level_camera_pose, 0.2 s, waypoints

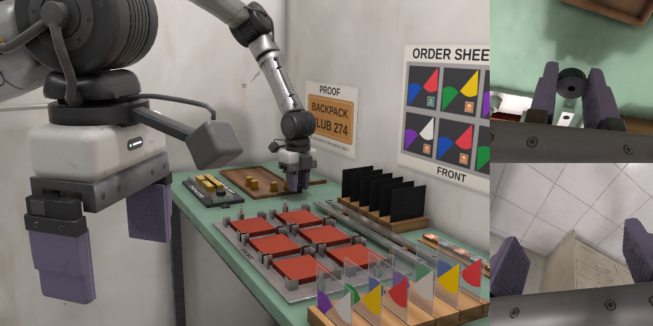R -105 156 338, 0 100 0, -35 0 -94, 94. L 143 398 1277, 0 100 0, 88 0 47, 27. Base. Camera 1326, 0 25 97, 100 2 0
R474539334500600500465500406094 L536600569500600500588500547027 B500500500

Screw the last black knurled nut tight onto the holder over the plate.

R474539335 L526596575500600500577500564000
